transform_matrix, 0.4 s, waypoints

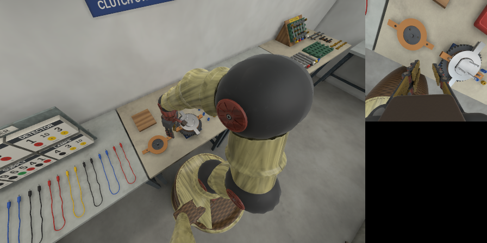R 367 3 181, -1 -1 -100, 52 -85 1, 37. Camera 31 153 880, 44 -30 -85, -55 -83 0
matrix: 0.854 0.520 -0.007 0.367 0.520 -0.854 -0.013 0.003 -0.013 0.008 -1.000 0.181; gripper: 0.037

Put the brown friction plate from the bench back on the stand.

matrix: 0.537 0.844 -0.002 0.403 0.844 -0.537 -0.001 0.138 -0.002 -0.001 -1.000 0.177
